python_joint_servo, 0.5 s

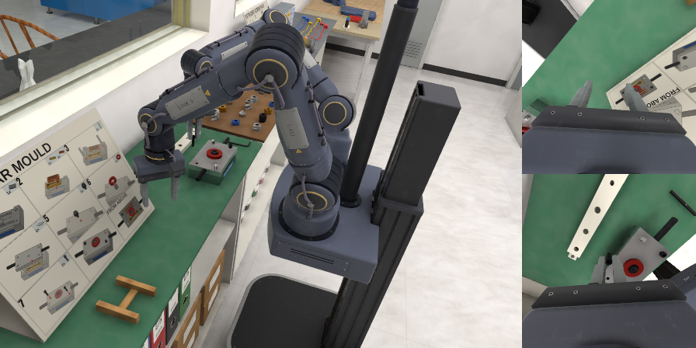R joints 6 52 52 91 -56 78 -66, 465 -25 104, 0 0 -100, -77 -64 0, 12. L joints 2 20 -4 108 -24 51 -36, 422 275 86, 0 0 -100, 71 71 0, 61. Torso joints 508. Base. Camera 45 984 724, 16 -81 -56, -95 -27 13
right.servo_j([0.102, 0.909, 0.913, 1.594, -0.984, 1.357, -1.151])
right.gripper.move(0.012)
left.servo_j([0.032, 0.354, -0.075, 1.893, -0.417, 0.898, -0.628])
left.gripper.move(0.061)
torso.move(0.508)
base.move(0.000, 0.000, 0.000)

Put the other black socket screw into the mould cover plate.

right.servo_j([0.012, 1.009, 1.038, 1.599, -1.050, 1.442, -1.840])
right.gripper.move(0.000)
